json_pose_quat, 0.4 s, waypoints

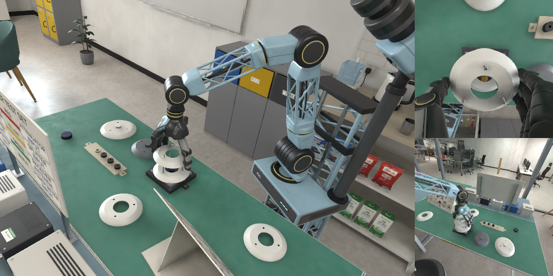R 600 -101 118, 0 1 -100, 41 -91 -1, 145, tips 0 -84 177, 30 78 179, 0 84 178, -30 78 179. Base. Camera 904 725 826, -39 -72 -57, -91 40 12
{"arm": {"position": [0.600, -0.101, 0.118], "rotation": [0.005, -0.978, -0.209, -0.001], "gripper": 0.145, "thumb": [0.000, -0.084, 0.177], "index": [0.030, 0.078, 0.179], "middle": [0.000, 0.084, 0.178], "ring": [-0.030, 0.078, 0.179]}, "base": [0.000, 0.000, 0.000]}

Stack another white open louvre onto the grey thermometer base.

{"arm": {"position": [0.600, -0.102, 0.072], "rotation": [-0.002, -0.978, -0.208, -0.001], "gripper": 0.131, "thumb": [0.000, -0.071, 0.181], "index": [0.030, 0.073, 0.180], "middle": [0.000, 0.073, 0.181], "ring": [-0.030, 0.074, 0.180]}, "base": [0.000, 0.000, -0.001]}
